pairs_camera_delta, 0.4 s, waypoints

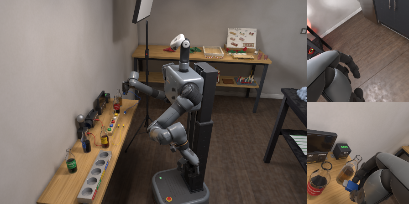R -241 -84 1971, -12 86 50, -48 -49 73, 11, tips 17 32 123, 25 63 125, 6 57 124, -13 42 56. L 156 346 1095, -25 89 38, -95 -31 10, 10, tips 17 -28 108, 26 -65 109, 6 -44 75, -13 -41 67. Base. Camera 1084, 1 -87 -49

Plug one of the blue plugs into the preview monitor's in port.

R: position x=-15 y=-36 z=-13 rotation rx=+0.9 ry=+14.4 rz=+9.3 grip=-11 thumb thumb_x=+2 thumb_y=+20 thumb_z=-7 index index_x=-1 index_y=-10 index_z=-3 middle middle_x=+0 middle_y=-8 middle_z=-4 ring ring_x=+0 ring_y=+0 ring_z=+0 | L: position x=+0 y=+0 z=+0 grip=+1 thumb thumb_x=+0 thumb_y=+0 thumb_z=+0 index index_x=+0 index_y=+0 index_z=+0 middle middle_x=+0 middle_y=+0 middle_z=+0 ring ring_x=+0 ring_y=+0 ring_z=+0 | base forward=+0 left=+0 turn_left=+0.0
